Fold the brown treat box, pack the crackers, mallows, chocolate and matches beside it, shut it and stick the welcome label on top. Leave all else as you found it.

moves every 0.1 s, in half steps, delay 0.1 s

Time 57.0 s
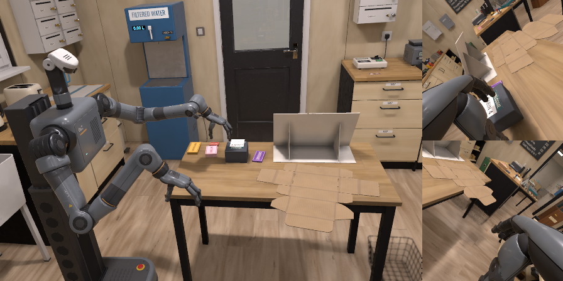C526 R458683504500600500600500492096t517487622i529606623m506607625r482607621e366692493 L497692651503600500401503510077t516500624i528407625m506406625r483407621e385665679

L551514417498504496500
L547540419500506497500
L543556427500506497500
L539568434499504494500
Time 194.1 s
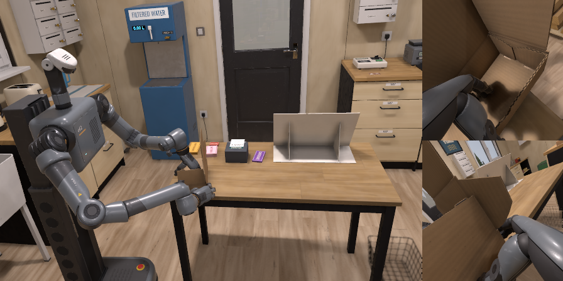C526 R466718566466543584594505535079t515500624i528597624m506595624r483592621e382676479 L451722598464593512411462524096t517509622i529396624m506393625r482393621e378689654

Rt501501501i500496501 Lt501499500
Lt501498500m500491499
Rt501505501i500494501m500497500
R493508512t502509501i499492501m500496500r500498500
Rt502511501i499491501r500497500
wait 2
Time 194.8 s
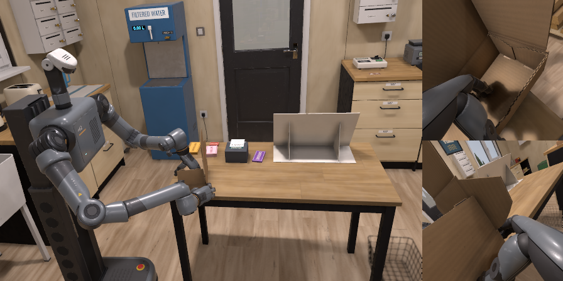C526 R466718566466543584593505535078t516501625i528596625m506595625r483591620e382676479 L451722598464592512411462524096t517509622i529396624m506393624r482393621e378689654

Rt501509500
hold
Rt501508500i499493501
Rt502506501m500497500 Lm500491500
Rt502503501i500495501m500498500
Rt502501500i500496500m500499500 Lt501500500
Rr500498501
hold
Rt501501500i500496501 Lm500490501
Rt501500500i500497501r500499500
Rt501499500m500499500
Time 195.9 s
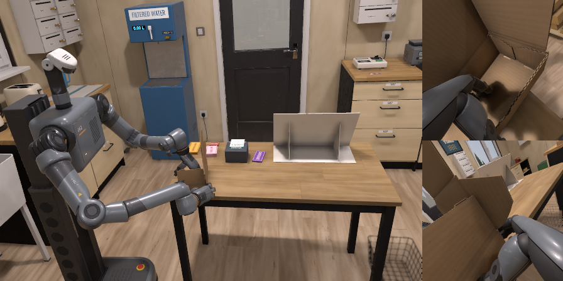C526 R466718566466543584594505535079t515500624i528596624m506595624r483591621e382676479 L451722598464593512411462525096t518509622i529396624m506393624r482393621e378689654

Rr500499500
Rt502498500i500497500r500499500
Rm500499500
Lt499499501m500489499
Ri500498501
hold
Rr500499500 Lm500489498
